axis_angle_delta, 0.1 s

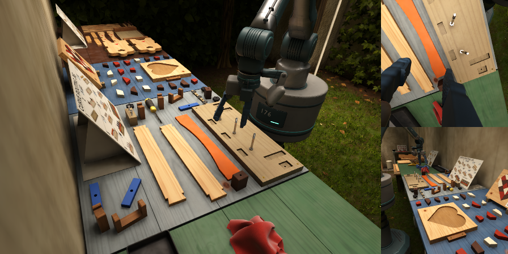R 566 52 174, -1 -1 -100, -46 89 0, 69. Base. Camera 1156 344 597, -62 -53 -58, -66 75 3

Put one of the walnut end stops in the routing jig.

position: 1.3 1.8 -1.8; rotation: 0.04 -0.03 1.00 9.5; gripper: 6.6
